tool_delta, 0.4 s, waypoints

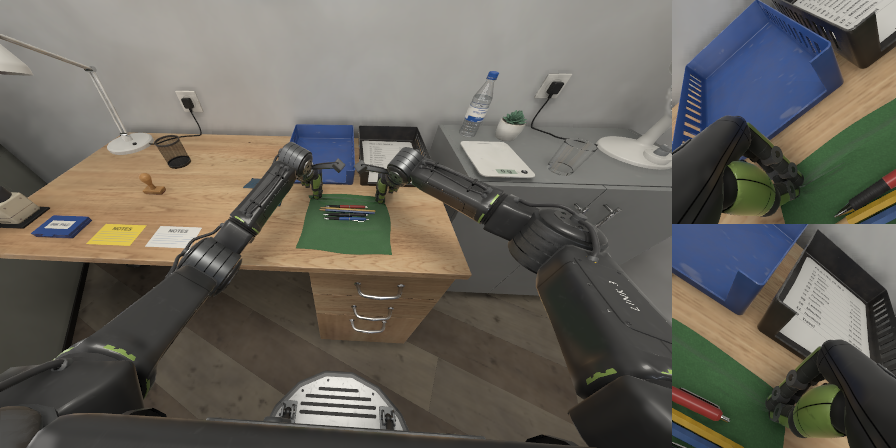R 145 485 552, -4 100 1, 8 0 100, 0, tips 15 42 125, 24 47 124, 7 50 125, -10 40 65, -21 39 59. L -63 485 574, 4 100 0, -10 0 -100, 0, tips 15 -40 125, 25 -46 124, 6 -50 126, -10 -40 64, -21 -39 58. Base. Camera 1231, 0 74 67, 100 0 0

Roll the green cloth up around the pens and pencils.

R499499506501500500500t504533483i494485493m498484491r500500496l501501496 L499501505500500500500t504466483i493513494m498515491r500500496l501500497 B499499500
